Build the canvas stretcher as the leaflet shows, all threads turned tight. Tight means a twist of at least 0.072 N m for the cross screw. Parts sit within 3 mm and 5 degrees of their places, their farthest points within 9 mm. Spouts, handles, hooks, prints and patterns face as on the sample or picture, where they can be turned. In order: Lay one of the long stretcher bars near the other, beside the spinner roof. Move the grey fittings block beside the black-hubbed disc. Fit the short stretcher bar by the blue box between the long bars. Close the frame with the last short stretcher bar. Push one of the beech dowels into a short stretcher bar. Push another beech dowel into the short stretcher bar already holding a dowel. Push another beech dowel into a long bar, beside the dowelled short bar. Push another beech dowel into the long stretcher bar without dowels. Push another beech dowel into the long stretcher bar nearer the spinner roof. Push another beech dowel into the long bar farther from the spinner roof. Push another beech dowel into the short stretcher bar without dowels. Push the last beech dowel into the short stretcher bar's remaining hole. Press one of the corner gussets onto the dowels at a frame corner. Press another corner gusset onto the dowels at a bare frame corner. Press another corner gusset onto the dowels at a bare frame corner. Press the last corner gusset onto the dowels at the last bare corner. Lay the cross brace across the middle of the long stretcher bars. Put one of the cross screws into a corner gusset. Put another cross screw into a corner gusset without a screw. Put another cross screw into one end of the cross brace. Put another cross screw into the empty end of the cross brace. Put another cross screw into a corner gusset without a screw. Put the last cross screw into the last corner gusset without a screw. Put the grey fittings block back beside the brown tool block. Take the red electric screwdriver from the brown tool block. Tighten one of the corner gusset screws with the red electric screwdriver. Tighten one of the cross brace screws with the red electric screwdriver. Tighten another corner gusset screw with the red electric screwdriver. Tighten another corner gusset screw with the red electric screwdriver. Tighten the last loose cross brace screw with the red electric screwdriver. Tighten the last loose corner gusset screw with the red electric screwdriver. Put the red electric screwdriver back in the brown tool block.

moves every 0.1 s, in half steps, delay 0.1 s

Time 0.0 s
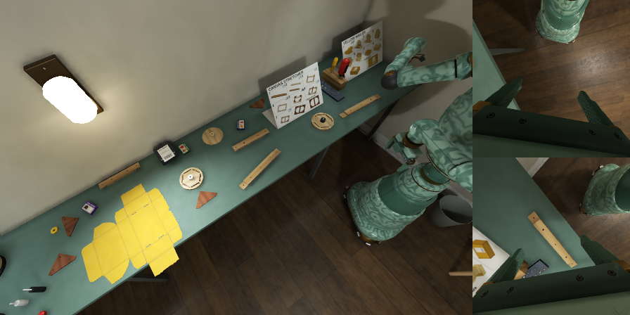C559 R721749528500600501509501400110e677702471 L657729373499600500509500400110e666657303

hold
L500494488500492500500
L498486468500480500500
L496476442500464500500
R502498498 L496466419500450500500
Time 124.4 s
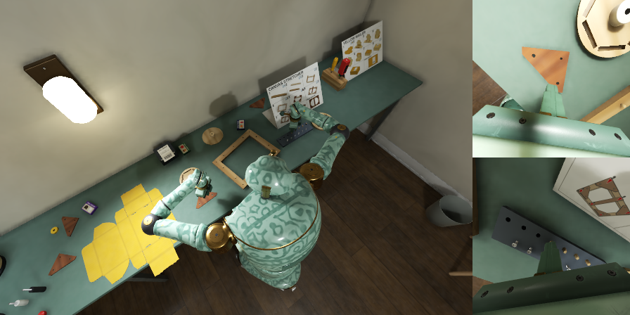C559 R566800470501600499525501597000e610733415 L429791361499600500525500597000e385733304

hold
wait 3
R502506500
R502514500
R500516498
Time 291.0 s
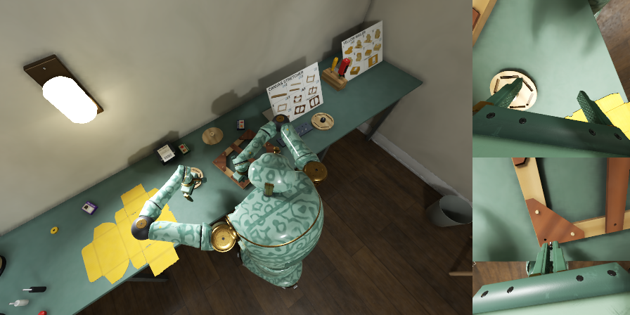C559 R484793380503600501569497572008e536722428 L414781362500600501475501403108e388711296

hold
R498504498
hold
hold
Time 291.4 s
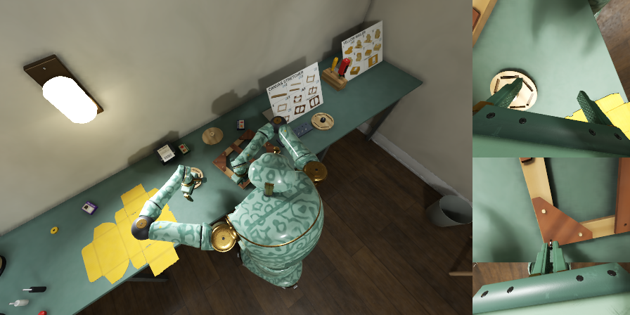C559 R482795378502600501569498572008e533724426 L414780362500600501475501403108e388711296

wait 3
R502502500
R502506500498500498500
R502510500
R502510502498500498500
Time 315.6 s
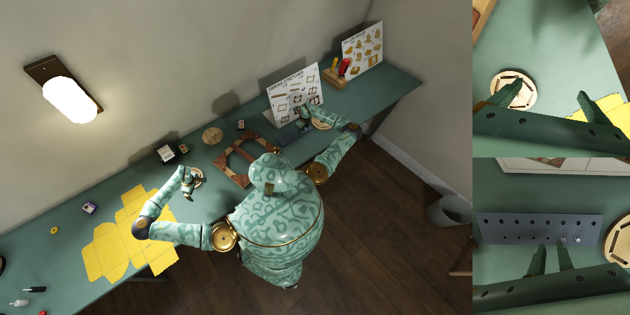C559 R581797468500600499569500572022e622726410 L414780362500600501475501403108e388711296

R517512515
R505508505
R500502502
hold
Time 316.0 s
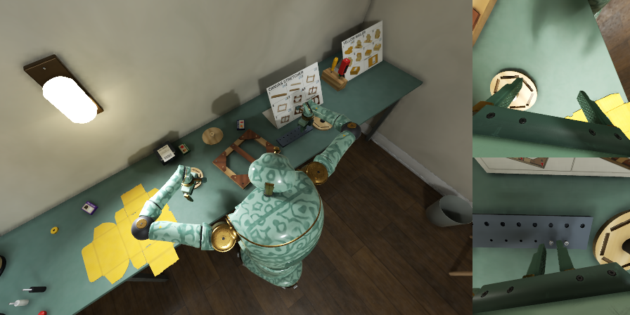C559 R584798471501600499569500572022e621726411 L414780362500600501475501403108e388711296

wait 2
R498508500
R496516501
R496516501
R498510500
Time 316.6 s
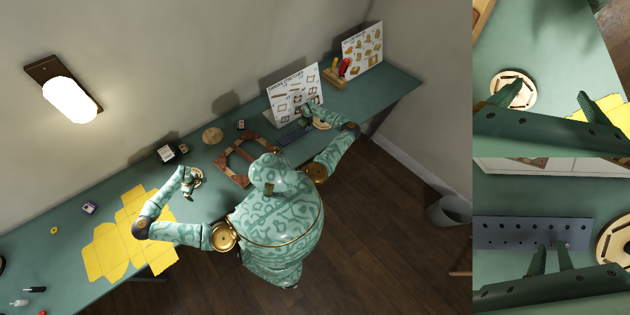C559 R584800471501600499569500572022e620726412 L414780362500600501475501403108e388711296

R500506498
R500502498
hold
hold
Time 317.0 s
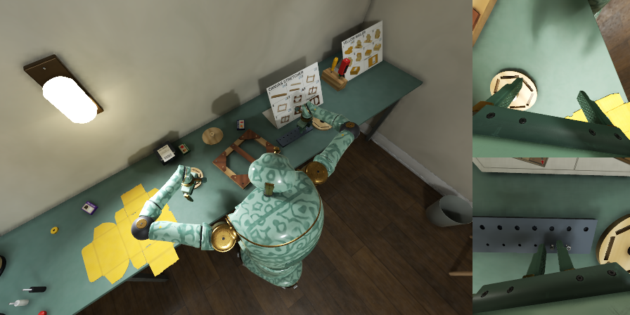C559 R583802471501600499569500572022e620726412 L414780362500600501475501403108e388711296

R500498500500500500478
hold
hold
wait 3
R500478498
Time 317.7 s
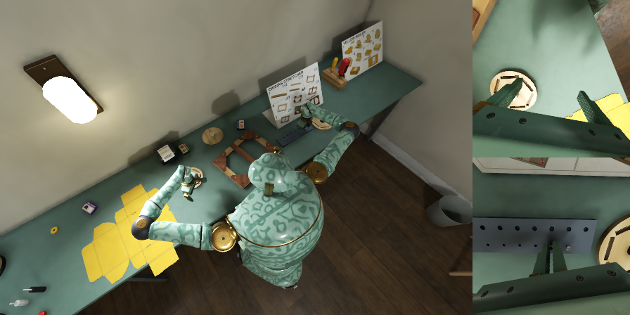C559 R583802471501600499569500572008e619726412 L414780362500600501475501403108e388711296

R490456500
R458456502
R421470504
R397482504
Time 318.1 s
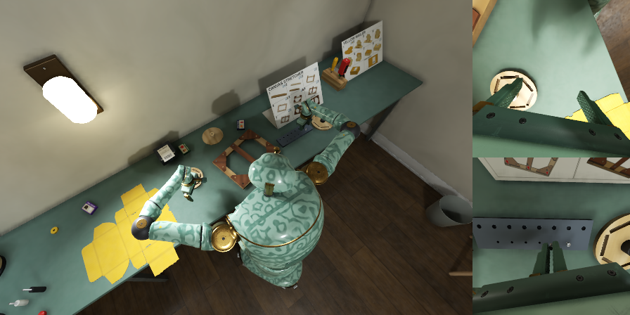C559 R580795472501600499569500572008e619725413 L414780362500600501475501403108e388711296

R389490504e432478549
R389496504
R389496506
R389498506
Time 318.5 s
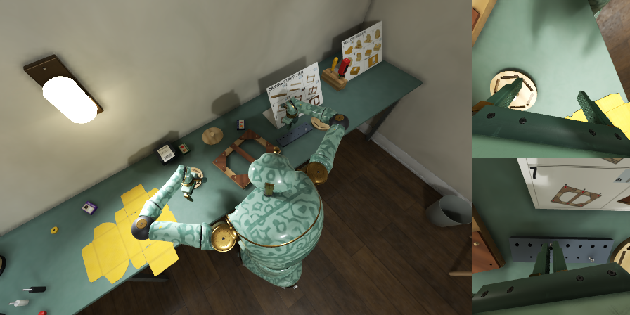C559 R558793473502600499569499572008e606721423 L414780362500600501475501403108e388711296

R387498506
R387498504
R389498504
R391496505
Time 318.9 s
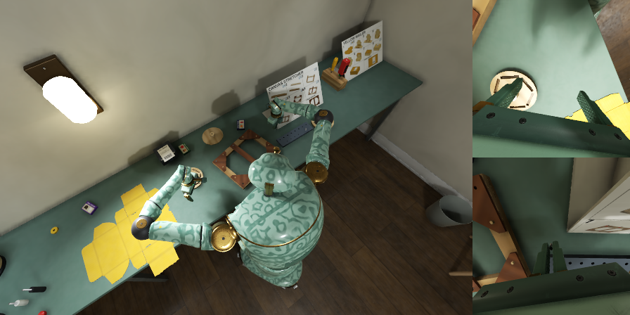C559 R535793475502600499569499572008e588720430 L414780362500600501475501403108e388711296

R391498505
R389498506
R391498505
R401496504
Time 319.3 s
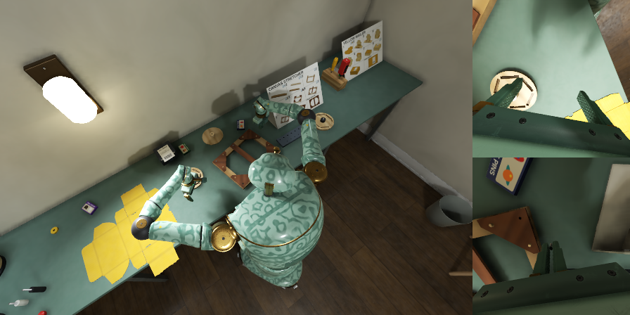C559 R512793477502600499569499572008e567721434 L414780362500600501475501403108e388711296

R419498502
R452506503
R478512502
R494510501
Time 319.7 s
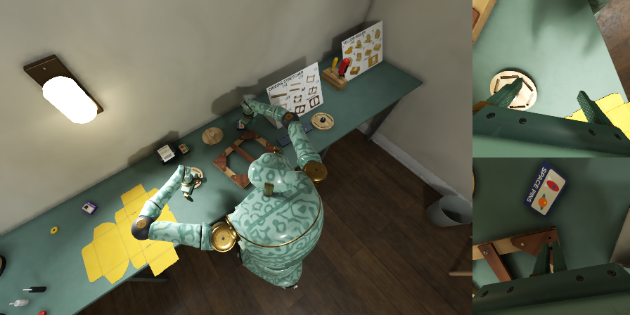C559 R494793478502600500569499572008e548724432 L414781362500600501475501403108e388711296

hold
hold
hold
hold
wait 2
